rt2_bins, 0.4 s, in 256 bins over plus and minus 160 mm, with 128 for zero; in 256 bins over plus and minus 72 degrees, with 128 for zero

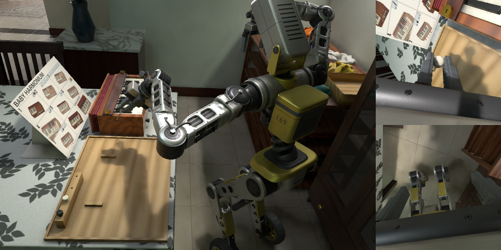R 370 -162 334, 0 0 -100, 0 -100 0, 110. L 348 529 203, 44 58 -69, -21 -68 -71, 17. Base. Camera -540 835 824, 65 -46 -60, -54 -84 6

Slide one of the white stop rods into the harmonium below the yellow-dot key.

0 128 128 128 128 128 128 0 170 51 111 140 168 90 254 128 128 128
